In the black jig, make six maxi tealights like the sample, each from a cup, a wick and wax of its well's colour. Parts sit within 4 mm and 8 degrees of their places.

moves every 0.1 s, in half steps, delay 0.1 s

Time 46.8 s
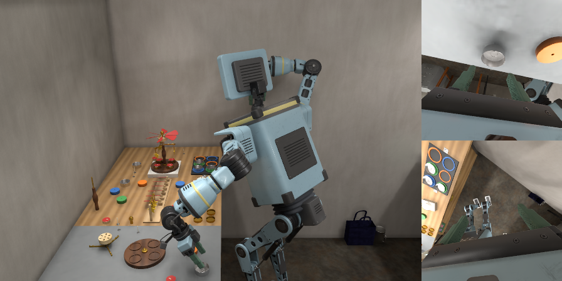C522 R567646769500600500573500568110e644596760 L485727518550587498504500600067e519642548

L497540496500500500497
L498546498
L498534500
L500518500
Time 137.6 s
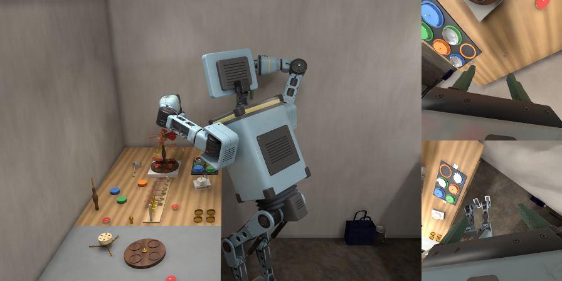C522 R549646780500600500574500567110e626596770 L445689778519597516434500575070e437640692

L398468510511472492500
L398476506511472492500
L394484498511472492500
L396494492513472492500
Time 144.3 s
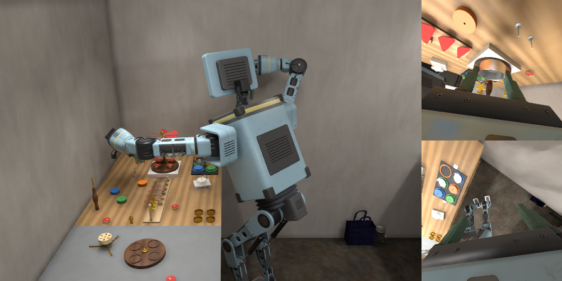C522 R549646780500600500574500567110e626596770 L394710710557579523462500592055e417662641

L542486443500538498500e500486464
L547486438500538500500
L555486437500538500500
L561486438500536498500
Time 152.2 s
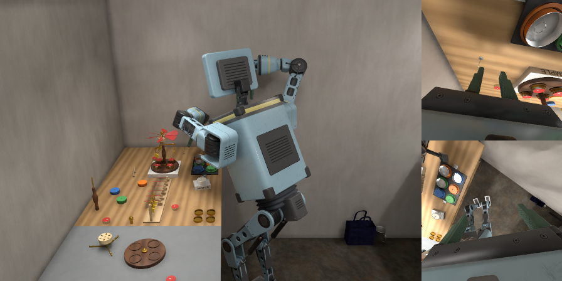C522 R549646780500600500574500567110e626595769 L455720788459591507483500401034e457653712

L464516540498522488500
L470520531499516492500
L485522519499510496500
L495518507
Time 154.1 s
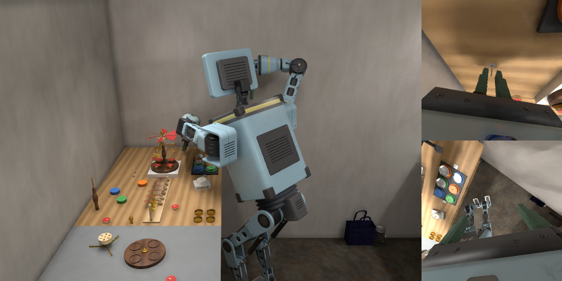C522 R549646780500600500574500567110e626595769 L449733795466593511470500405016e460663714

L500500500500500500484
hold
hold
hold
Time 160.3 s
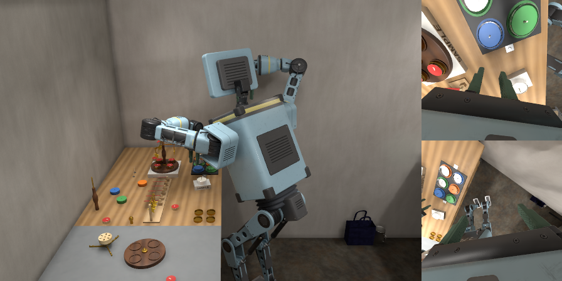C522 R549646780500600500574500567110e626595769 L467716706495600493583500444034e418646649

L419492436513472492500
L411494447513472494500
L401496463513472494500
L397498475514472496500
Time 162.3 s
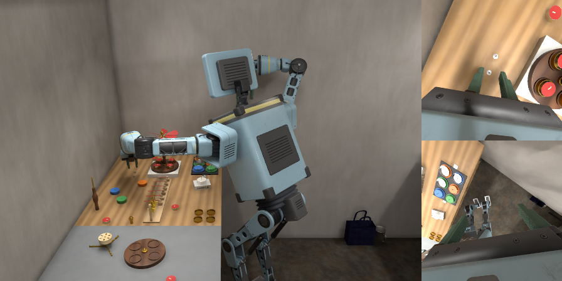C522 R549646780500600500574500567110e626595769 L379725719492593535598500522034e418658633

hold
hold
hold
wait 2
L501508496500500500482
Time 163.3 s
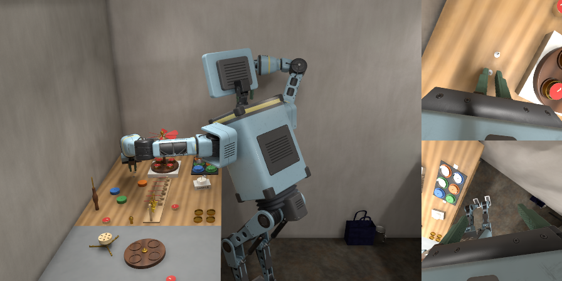C522 R549646780500600500574500567110e626595769 L378731718492593535598500522016e418660632

L502516500
L500508500
L500502500
L500500500
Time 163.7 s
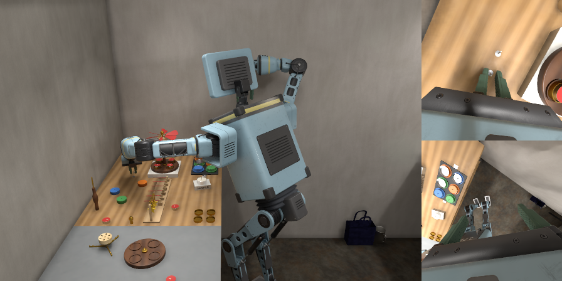C522 R549646780500600500574500567110e626595769 L379733718492593535598500522016e418661632

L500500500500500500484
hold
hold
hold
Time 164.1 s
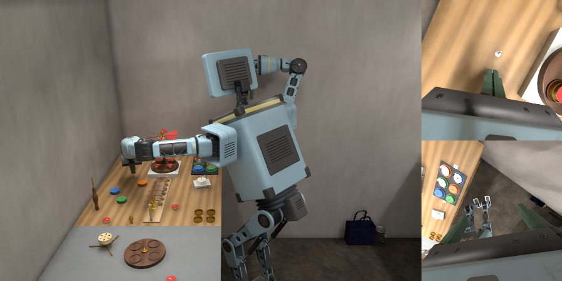C522 R549646780500600500574500567110e626595769 L379733718492593535598500522001e418661632

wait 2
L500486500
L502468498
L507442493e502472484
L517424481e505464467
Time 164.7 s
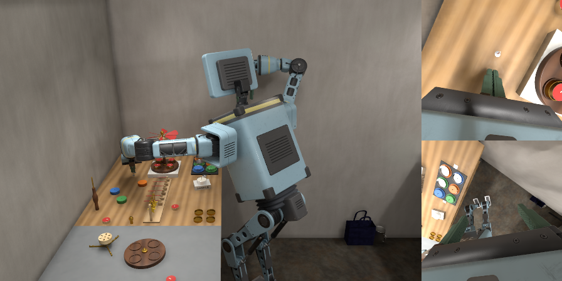C522 R549646780500600500574500567110e626595769 L379728717492593535598500522001e418658630

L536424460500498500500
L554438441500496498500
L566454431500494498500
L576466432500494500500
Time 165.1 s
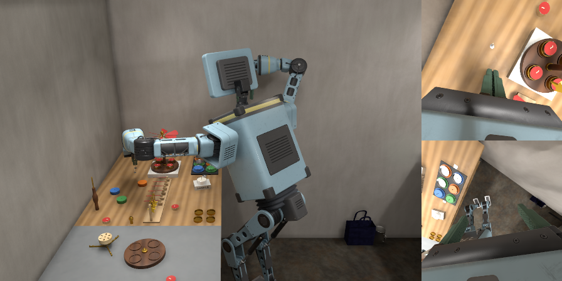C522 R549646780500600500574500567110e626595769 L388713708491593535597500524001e422654614

L588474442500494500500
L596474455500494498500
L601478472498494498500
L605480488498494498500
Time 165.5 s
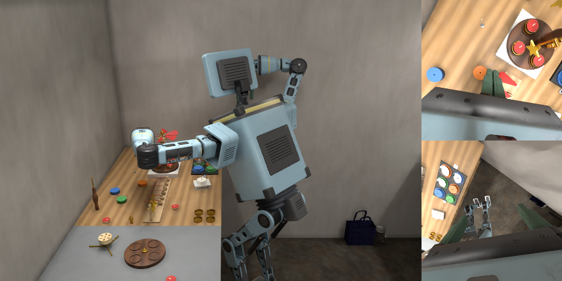C522 R549646780500600500574500567110e626595769 L407707696489593535596500529001e428656600

L606476504500494498500
Re502500500 L604472516500494498500e491480520
L602470529500494500500
L597466538500494500500
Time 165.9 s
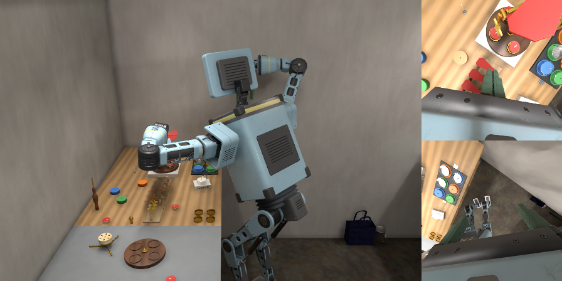C522 R549646780500600500574500567110e626595769 L430701697488593534594500534001e426652604

L592468547500494498500
L589472555500494498500e473448603
L585484564500494500500e480444622
L582496570500494500500
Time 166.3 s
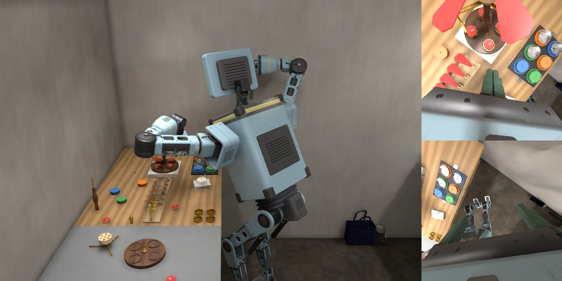C522 R549646780501600500574500567110e626595769 L450695708486593533592501538001e420642627

L572516576500494498500
L561532582502494498500
L553546583502494500500e516498629
L545556582500494500500
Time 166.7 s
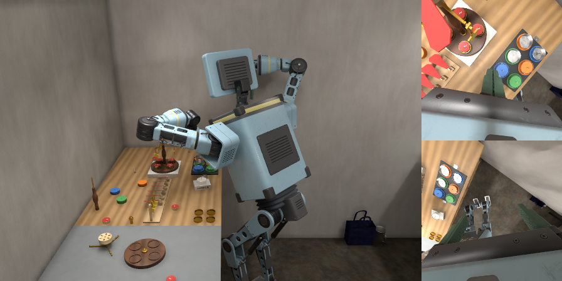C522 R549646780501600500574500567110e626595769 L466699725485593532591500542001e421638656

L538562579500494500500
L532564574502496500500
L523558559502498500500
L517550544
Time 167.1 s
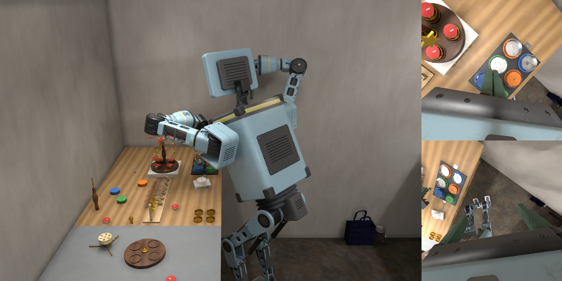C522 R549646780501600500574500567110e626595769 L474712742483593531589500546001e426645677

L510538527e513518530
L504524512
L500512502
L498508500
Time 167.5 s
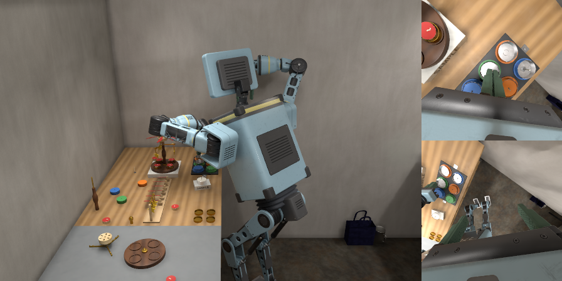C522 R549646780500600500574500567110e626595769 L476720747483593532589500546001e428649681

hold
hold
hold
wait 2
L502512498
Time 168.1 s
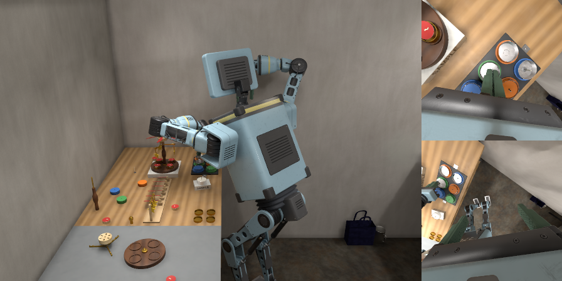C522 R549646780500600500574500567110e626595769 L476720747484593532589500546001e428649681

L502524498
L502534498
L500538498
L500532500
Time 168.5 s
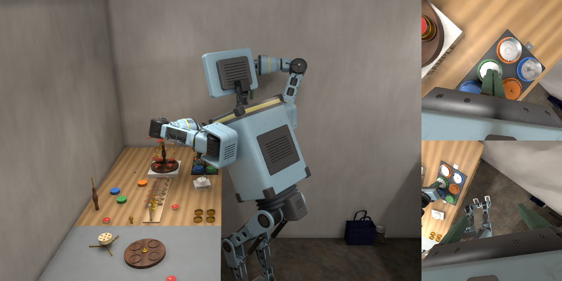C522 R549646780500600500574500567110e626595769 L476727747483593532589500546001e428653682

L500522500
L500510500
L500504500500500500517
hold
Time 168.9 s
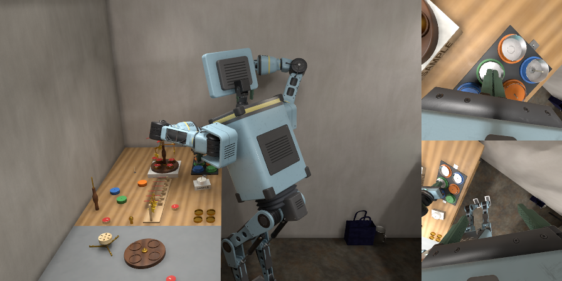C522 R549646780500600500574500567110e626595769 L476730747483593532589500546005e428656682

hold
hold
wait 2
L500488500
L497474496e497476492
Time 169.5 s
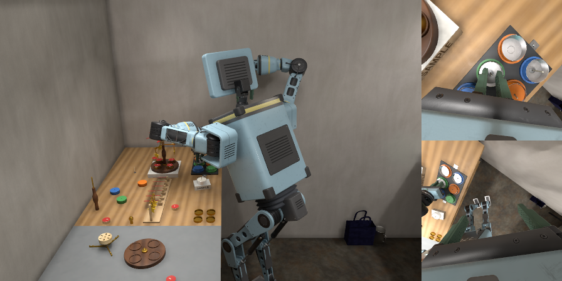C522 R549646780500600500574500567110e626595769 L476729747483593532589500546018e428655682

L488460477
L475454455500502500516
L461466433500506500500
L451484419500512500500
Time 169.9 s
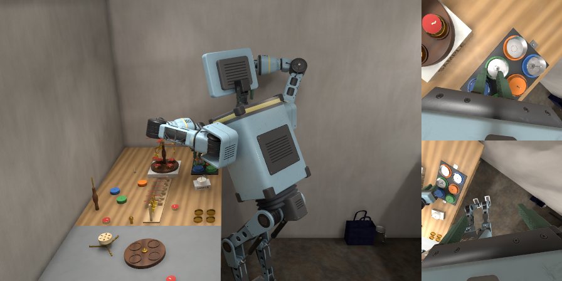C522 R549646780500600500574500567110e626595769 L471721738484593532590500544034e423649671

L448494411500516500500e467492380
L446496409498518500500
L444496413498518500500
L439496416500520498500
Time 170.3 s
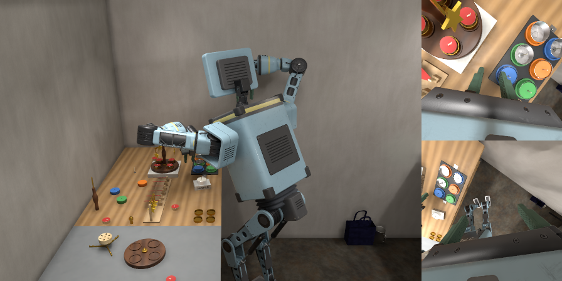C522 R549646780500600500574500567110e626595769 L459719718488593534595500532034e418649642

L433492421500520498500
L428490428498518500500
L420486438498518500500
L411484449500520500500
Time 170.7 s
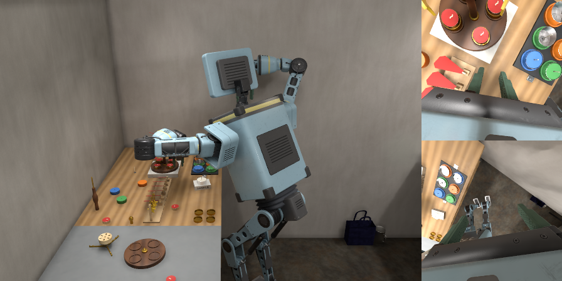C522 R549646780500600500574500567110e626595769 L443717702494593535598499518034e423653610

L406484466500520502500
L400484479500520502500
L400486495498520500500
L396490510498520500500
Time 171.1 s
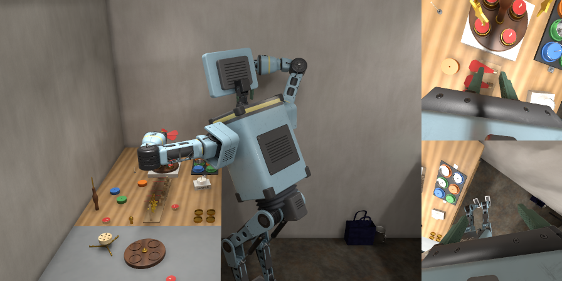C522 R549646780500600500574500567110e626595769 L422713697499593536600499503034e428656601

Re500502500 L399496526500520502500e480480542
L405500537500520502500
L411504550500520502500
L418510561500520502500
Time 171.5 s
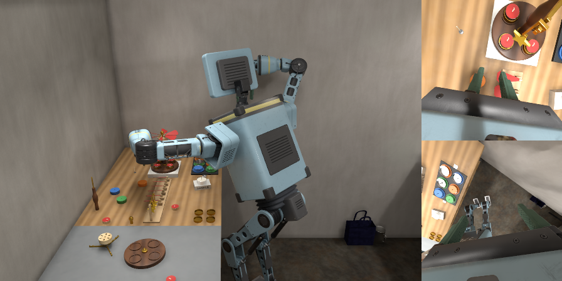C522 R549646780500600500574500567110e626595769 L401713705505593536599499488034e422652612

L424516572500520502500
L433520577498518500500e479500611
L441526580498516502500e487506611
L449528577500512502500e494520606
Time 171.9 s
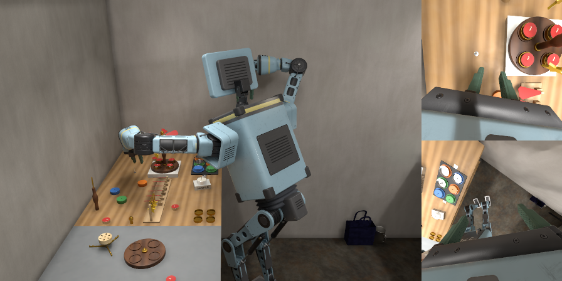C522 R549646780500600500574500567110e626595769 L385717721510593534597499474034e417652636

L459532563500508502500e500524591
L470532543
L483528523
L495522509
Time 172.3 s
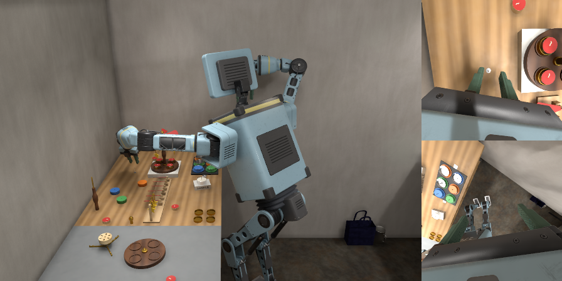C522 R549646780500600500574500567110e626596769 L379723731511593534596500471034e418657651

L500516502500500500500
L500506500
L500502500
hold
hold
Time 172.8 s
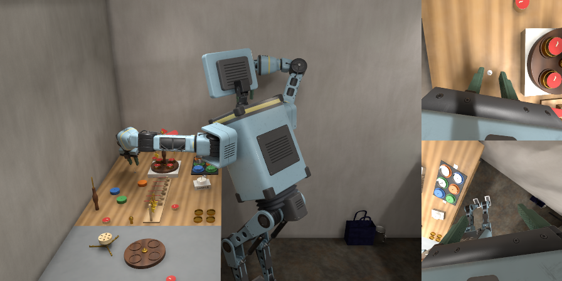C522 R549646780500600500574500567110e626596769 L379726732511593534596500471034e418658652

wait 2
L500508498500500500482
L499518496
L499528496
L498528498
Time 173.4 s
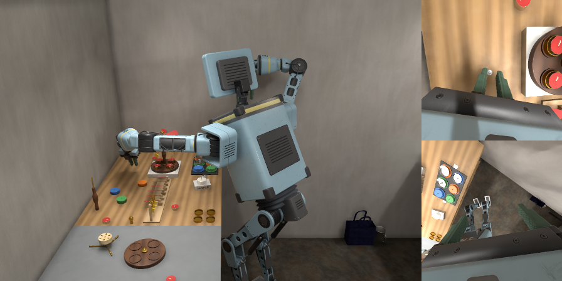C522 R549646780500600500574500567110e626596769 L378728731511593534596500471016e418660652

L500522500
L500514500
L500508500
hold
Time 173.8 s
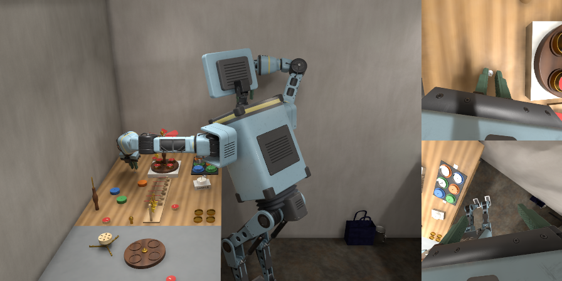C522 R549646780500600500574500567110e626596769 L378733731511593534596500471016e418662653

hold
L500500500500500500484
hold
hold
